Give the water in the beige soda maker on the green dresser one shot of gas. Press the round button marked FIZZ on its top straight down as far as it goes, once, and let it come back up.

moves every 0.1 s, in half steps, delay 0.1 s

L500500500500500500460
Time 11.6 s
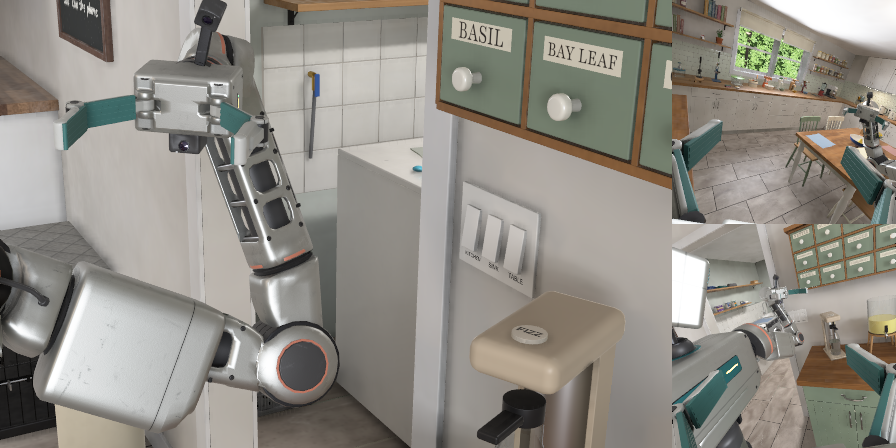C519 R360563367562507578578502437144e279630334 L456551460490507401401495510144e484627509

L504514509505498497460
L514534524513492494460
L529560541522486491460
L542580555530480488460
L555590562535478485460
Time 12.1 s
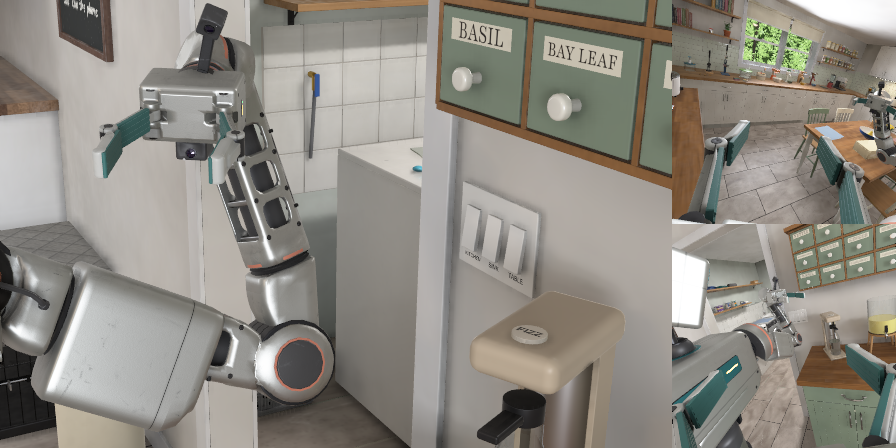C519 R360563367562507578578502437144e279630334 L459557464495515401400498505078e483628512

L566590561539478483460
L575582557541476484460
L582574553541476484464
L587564546542476482500
L594554541542476482500
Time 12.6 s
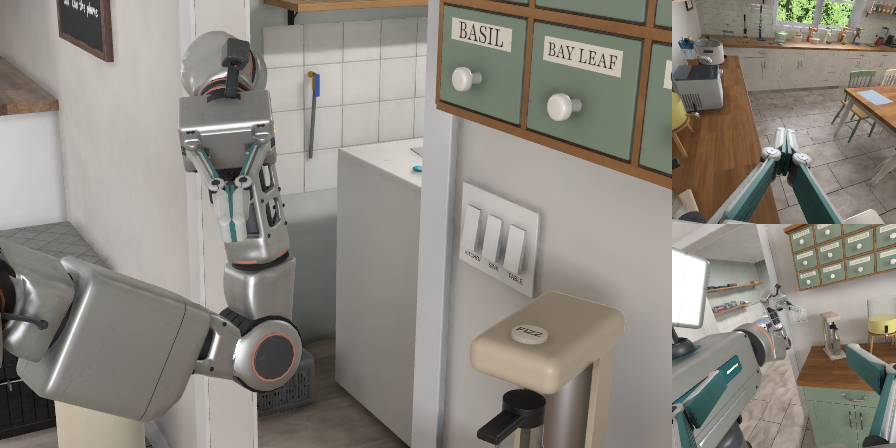C519 R360563367562507578578502437144e279630334 L474575477514540410401510489000e472633530

L599544534540476482500e444466590
L601536529540474482500e448454585
L601530524540474482500e456444575
L600522518540474481500e474438555
L599514512538476482500e491436536
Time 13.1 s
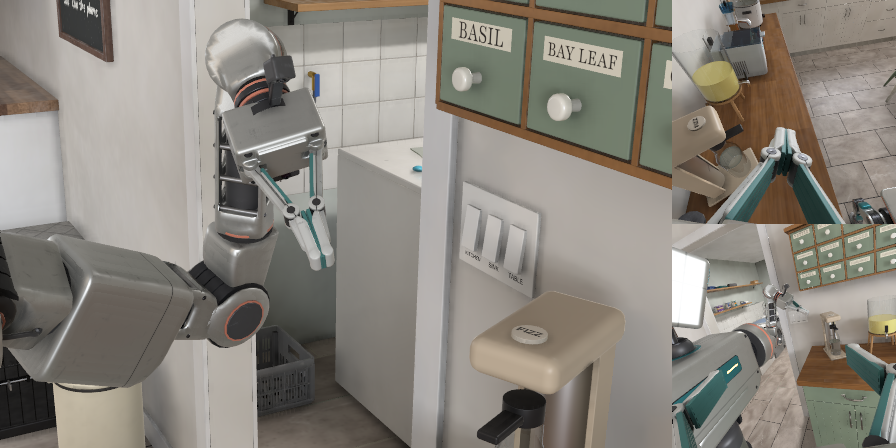C519 R360563367562507578578502437144e279630334 L493583483532560427406525479000e461626549

L597510508538476482500e505436520
L595506507538476482500e513436509
L589502505540474481500e526438494
L580498503536476482500e525446492
L567496501531480485500
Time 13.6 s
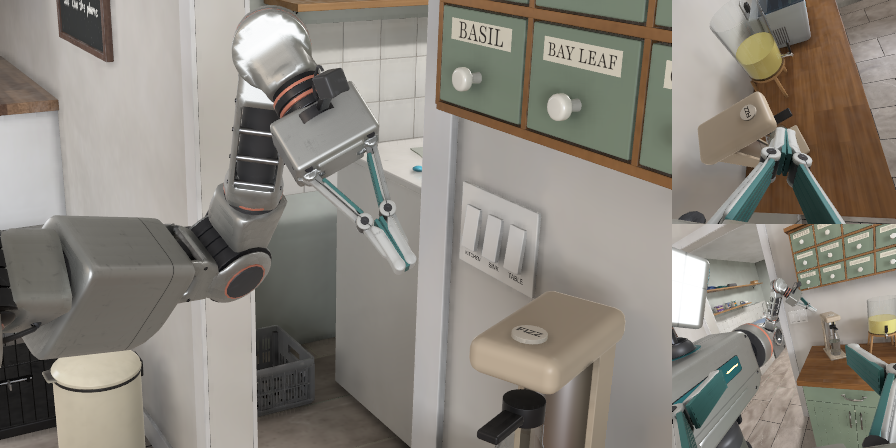C519 R360563367562507578578502437144e279630334 L513586486551572453414544473000e461612553

L547496499522486489500
hold
L509500500
hold
hold
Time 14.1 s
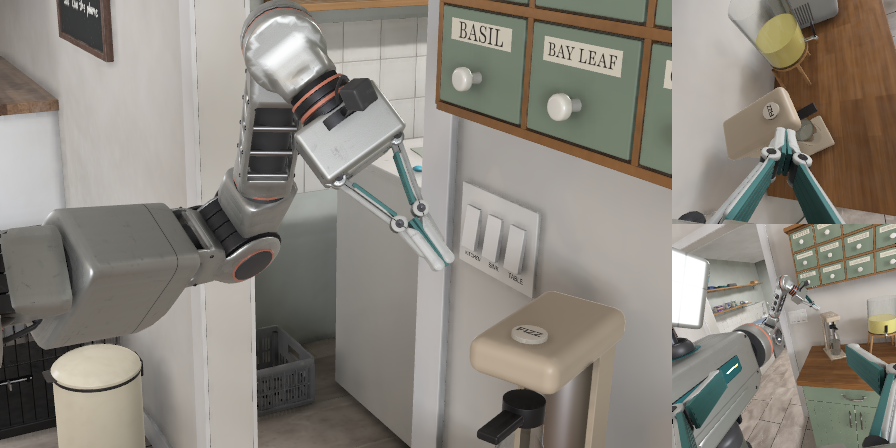C519 R360563367562507578578502437144e279630334 L522585486560574469420554473000e465605552

hold
L518502491
L537506484
L563512474
L577518467
L584524463e532506464
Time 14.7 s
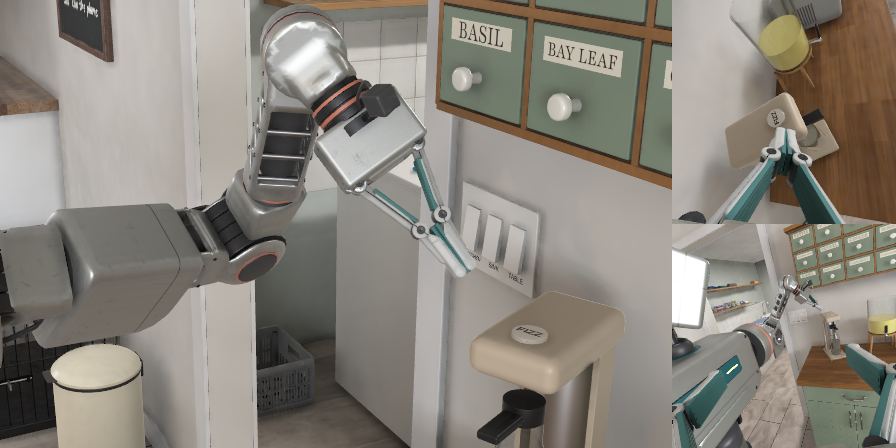C519 R360563367562507578578502437144e279630334 L529586483560574469420553473000e466605550

L583530464e531510463
L568538471e519514475
L548544479
L526544489
L510542497
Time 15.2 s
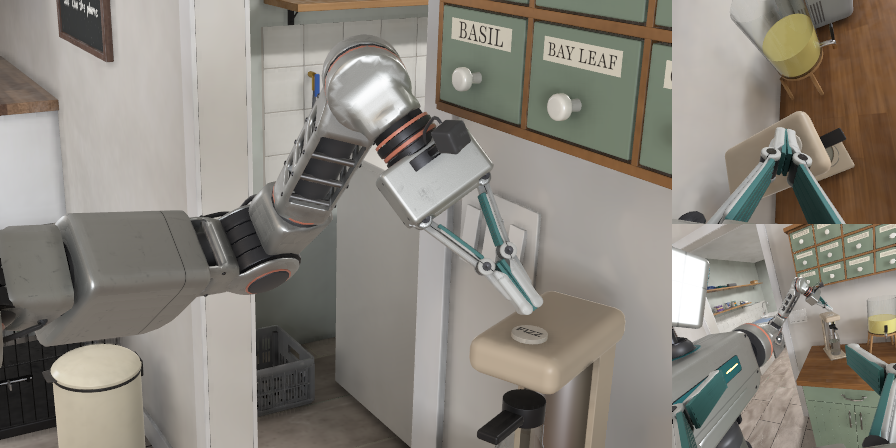C519 R360563367562507578578502437144e279630334 L544594476560574470420553473000e471606544

L502540499
L500538500
L500526500
L500522500
hold
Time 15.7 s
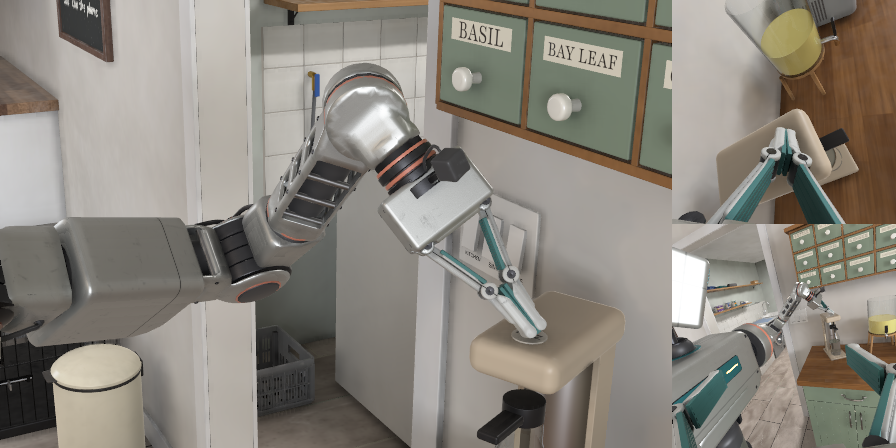C519 R359563367562507578578502437144e279630334 L544599476562572469421555472000e469610546

hold
L500496500
L497472499500500504500
L478442500498502501500
L449418500496506495540
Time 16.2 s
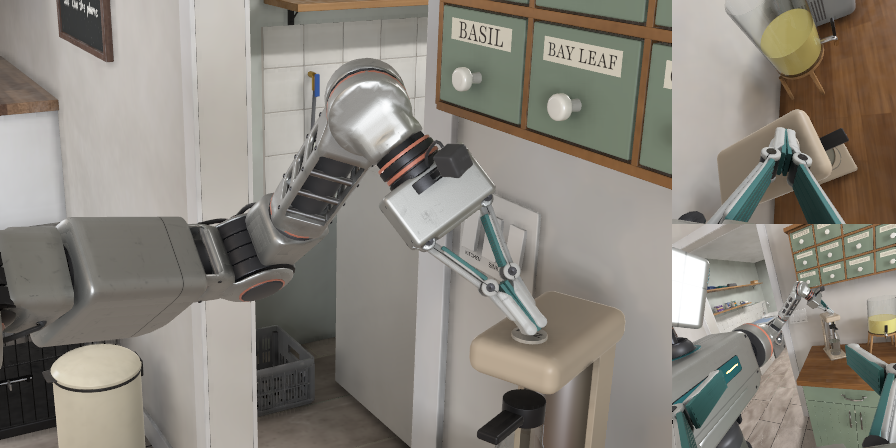C519 R360563367562507578578502437144e279630334 L544598476561573469421554473000e470609546

L414416502495510489540
L392428502493512486540
L385448503490514485540
L394466503491512487540
L428482504494508492540
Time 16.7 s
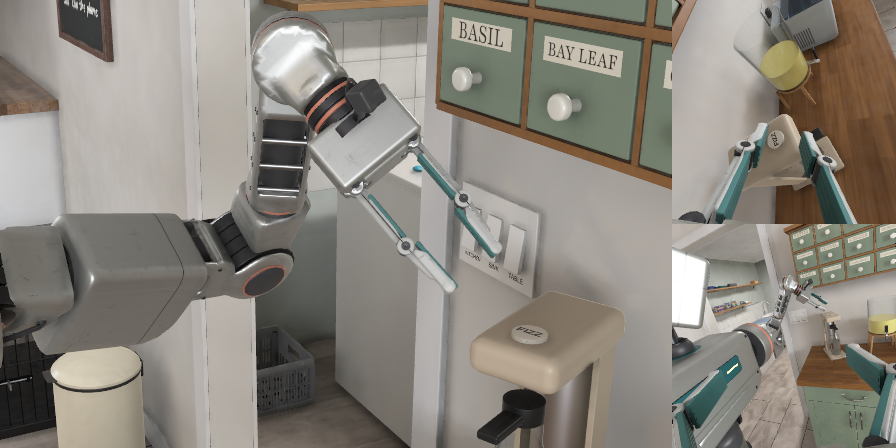C519 R360563367562507578578502437144e279630334 L528583476564567462423559475043e469608547

L465492501498504496540
L491500500500502500540
L499502498501502502540
L499500498500502500534
hold
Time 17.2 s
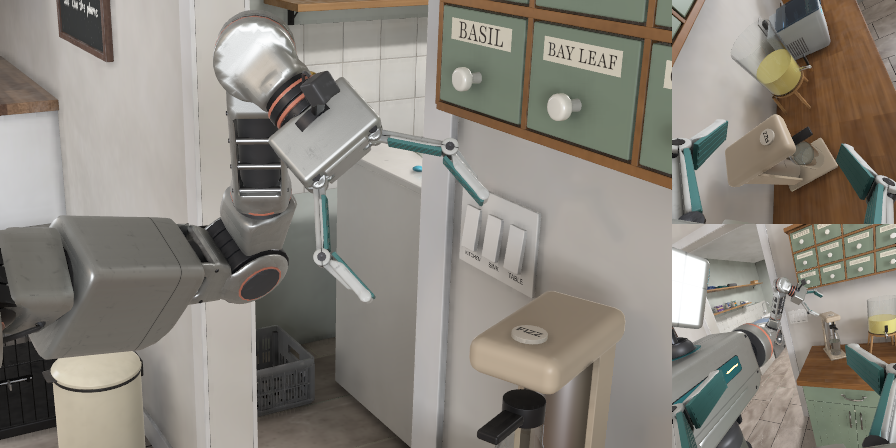C519 R360563367562507578578502437144e279630334 L519580477565564458425562477143e467610548

L500500500500500500500
hold
hold
hold
hold
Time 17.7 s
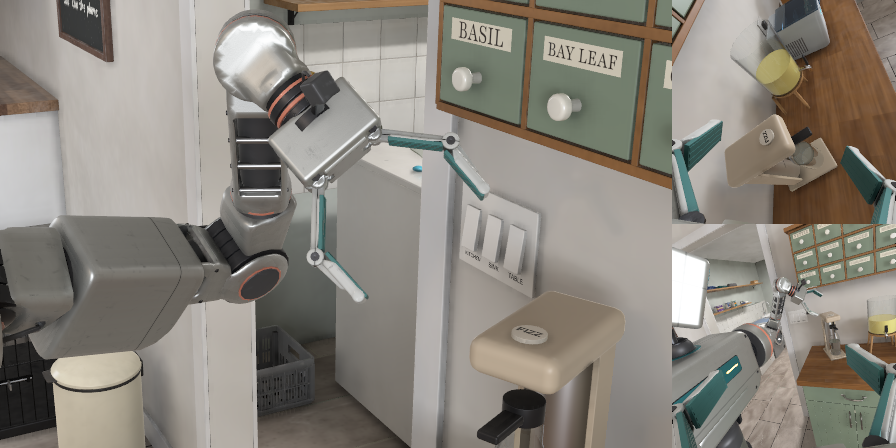C519 R360563367562507578578502437144e279630334 L519580477565564458425561477144e467610548

hold
hold
hold
hold
hold
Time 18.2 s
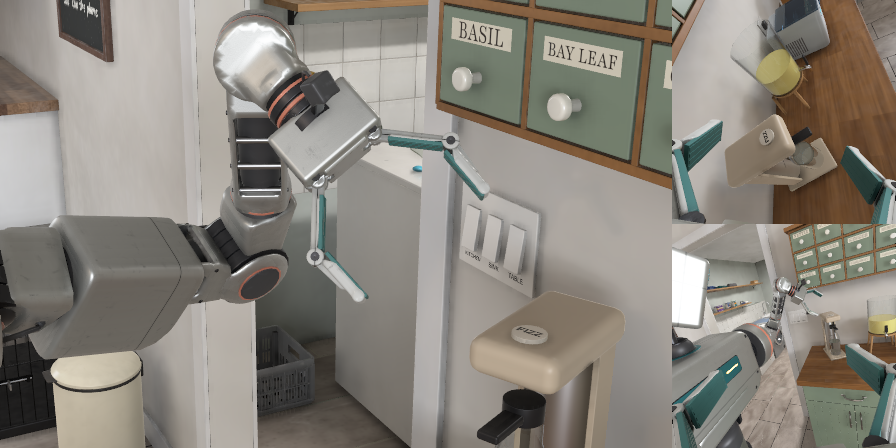C519 R360563367562507578578502437144e279630334 L519580477565564458425561477144e467610548

done
